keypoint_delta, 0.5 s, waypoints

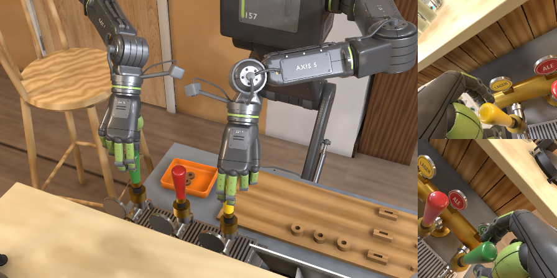R -175 735 803, 0 100 0, -18 0 -98, 33, tips 14 23 124, 24 71 125, 6 71 125, -10 40 64, -21 38 58. L 26 736 711, -1 100 0, 17 0 99, 33, tips 16 -23 124, 24 -70 125, 6 -71 125, -10 -40 64, -21 -39 58. Base. Camera 985, -1 65 76, 100 2 0

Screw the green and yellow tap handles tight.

R498500500457500494543500505t500501500i501499500m500499500r500500502l500500501 L499500501463501485539500512t500500500i500499500m500501500r500500502l500500501 B500500500
